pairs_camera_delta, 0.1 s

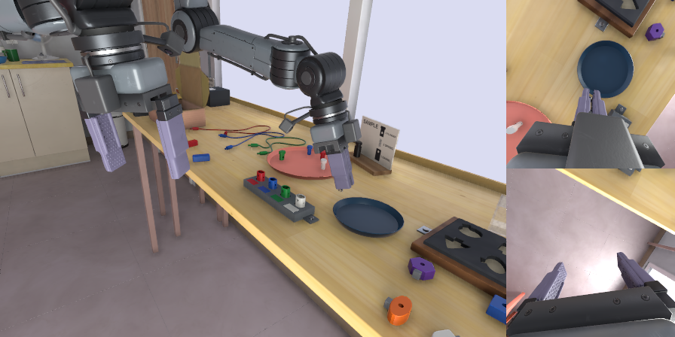R -139 -8 379, 10 89 45, 93 8 -36, 94. L 179 25 581, 27 94 21, -56 33 -76, 7. Base. Camera 312, 1 -91 -41

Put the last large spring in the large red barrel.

R: position x=+0 y=+0 z=+0 rotation rx=-0.1 ry=+0.0 rz=+0.0 | L: position x=-43 y=-14 z=+18 rotation rx=+0.0 ry=+5.8 rz=+2.9 grip=-1 | base forward=+0 left=+0 turn_left=+0.0
